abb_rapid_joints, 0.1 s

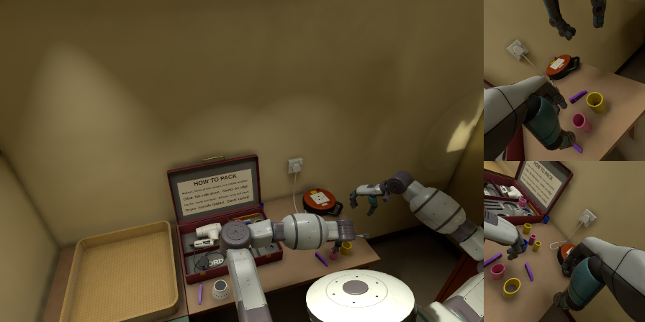R joints 118 80 -64 105 93 -70 -1, 710 -462 227, 0 -1 -100, 90 44 0, 56, tips 22 20 153, 30 96 155, 6 96 154. L joints 133 4 -94 105 58 -84 89, 640 -280 114, 1 1 -100, -97 25 0, 57, tips 22 -19 153, 30 -96 155, 5 -97 154. Torso joints 274. Base. Camera -149 355 1249, 80 -21 -57, -27 -96 -3
T_ROB_R: MoveAbsJ [117.8,79.8,-64.4,104.9,93.1,-69.9,-0.9], vmax, fine, tool0;
T_ROB_R: g_MoveTo 56.3;
T_ROB_R: Set_thumb [21.5,19.6,153.3];
T_ROB_R: Set_index [29.8,96.3,154.7];
T_ROB_R: Set_middle [6.1,96.3,154.5];
T_ROB_L: MoveAbsJ [132.8,3.6,-94.1,104.7,57.9,-84.0,89.4], vmax, fine, tool0;
T_ROB_L: g_MoveTo 57.0;
T_ROB_L: Set_thumb [21.6,-19.4,153.1];
T_ROB_L: Set_index [30.1,-96.4,154.7];
T_ROB_L: Set_middle [5.4,-97.2,154.2];
Set_torso [274.5];
Set_base [0.0,0.0,0.0];

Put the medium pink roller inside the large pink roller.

T_ROB_R: MoveAbsJ [117.7,79.9,-64.4,104.8,93.1,-69.8,-1.0], vmax, fine, tool0;
T_ROB_R: g_MoveTo 57.0;
T_ROB_R: Set_thumb [21.3,18.4,153.4];
T_ROB_R: Set_index [29.5,96.6,154.8];
T_ROB_R: Set_middle [6.1,96.9,154.7];
T_ROB_L: MoveAbsJ [132.5,3.2,-94.3,104.4,57.6,-83.9,89.6], vmax, fine, tool0;
T_ROB_L: g_MoveTo 55.7;
T_ROB_L: Set_thumb [21.6,-20.4,153.1];
T_ROB_L: Set_index [30.1,-95.4,154.7];
T_ROB_L: Set_middle [5.4,-95.2,154.2];
Set_base [-0.1,0.1,0.0];
